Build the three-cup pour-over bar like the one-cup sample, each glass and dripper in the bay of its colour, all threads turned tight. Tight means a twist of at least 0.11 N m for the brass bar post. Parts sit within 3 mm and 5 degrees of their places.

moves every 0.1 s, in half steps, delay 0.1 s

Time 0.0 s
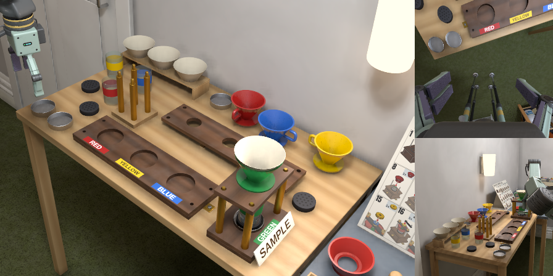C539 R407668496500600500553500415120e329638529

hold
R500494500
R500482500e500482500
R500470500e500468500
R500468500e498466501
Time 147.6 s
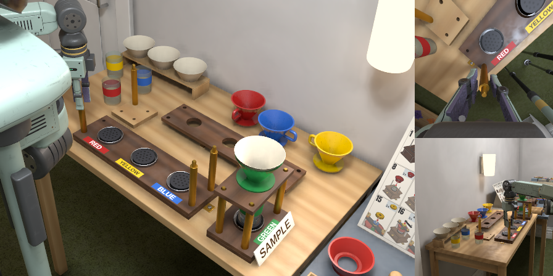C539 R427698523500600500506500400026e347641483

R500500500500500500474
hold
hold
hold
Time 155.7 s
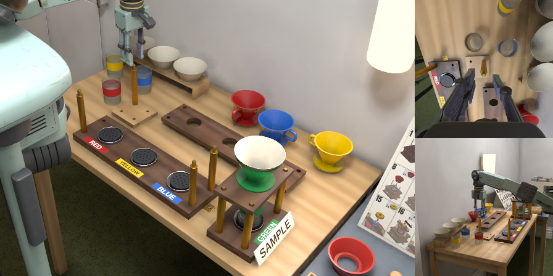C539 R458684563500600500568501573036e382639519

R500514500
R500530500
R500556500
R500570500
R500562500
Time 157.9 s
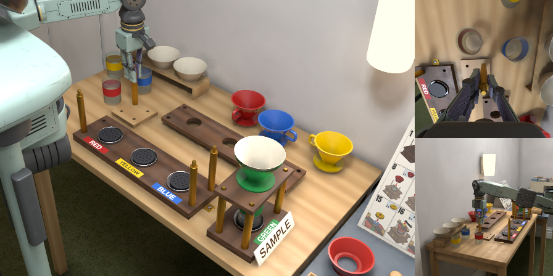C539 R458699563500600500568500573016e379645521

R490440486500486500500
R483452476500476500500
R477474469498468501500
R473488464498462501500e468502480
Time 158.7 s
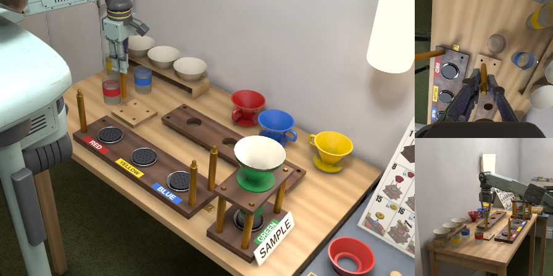C539 R451687553500600500536500593016e371640513

R471494460498460501500e466518480
R471494462498460501500
R471494462498458501500
R473494462500460500500
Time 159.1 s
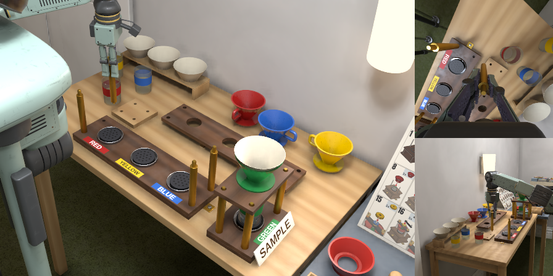C539 R445686545500600500508500600016e364641507

R475496463500464500500e474502472
R481496474500474500500e480516487
R488498485498482501500e487520497
R494498493
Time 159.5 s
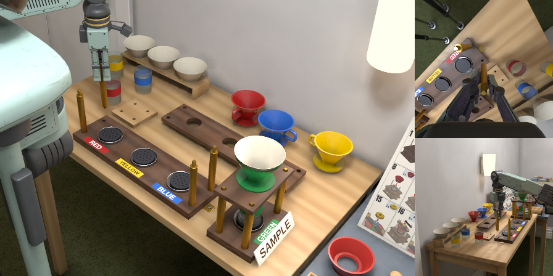C539 R440685538500600501483499599016e359640501

hold
R500498500500500500500
hold
R500502500
R500510500
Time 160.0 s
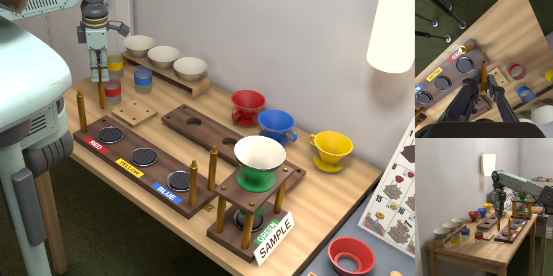C539 R439684537500600500479500598016e358642501

R500522500
R500536500
R500544500
R500540500
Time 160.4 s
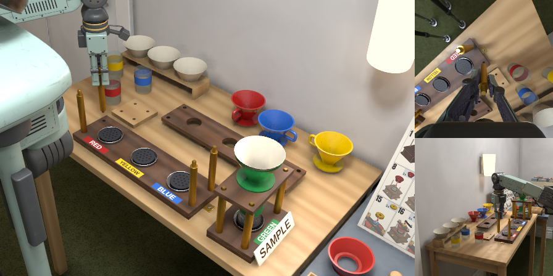C539 R439689537500600500479500598016e357643501

R498530501
R500520500
R500514500
R500508500
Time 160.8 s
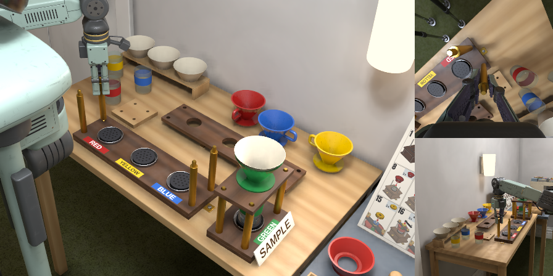C539 R439696537500600500479500598016e356647502

hold
hold
R500502500500544500500
R500502500500588500500
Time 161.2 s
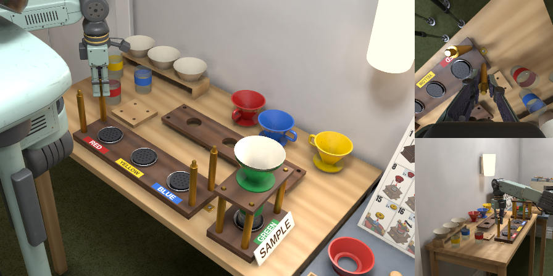C539 R439696537500600500481500598016e356647502

R500502500500612500500e499530513
R500502500500612500500e499512504
R500502500500614500500e498500499
R500502500500612500500e498504501
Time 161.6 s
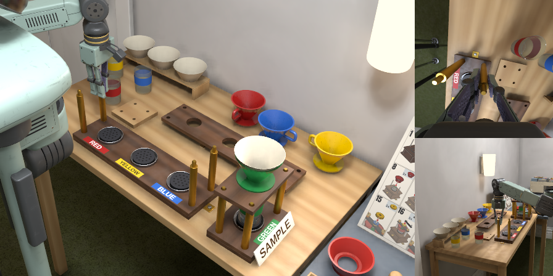C539 R439696537500600500547500588016e356652504

R500502500500612500500e499498498
R498502501500612500500e500502500
R499502502500614500500e499498498
R499502502500614500500e500502500
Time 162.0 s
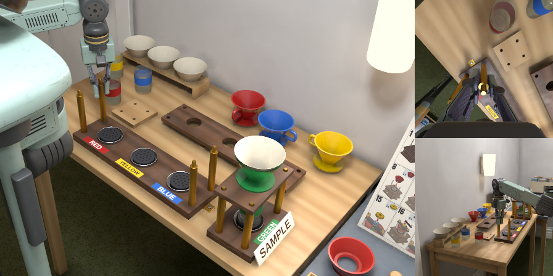C539 R439696537500600500598500518016e356652504

R501502502500612500500e499496498
R501502502500612500500e501502502
R501502502500612500500
R501502502500604500510
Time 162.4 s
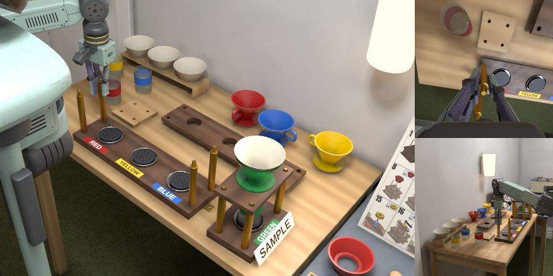C539 R439696537500600500587500451016e356652504

R501502502500568500500e501526510
hold
R498500501500506500500
hold
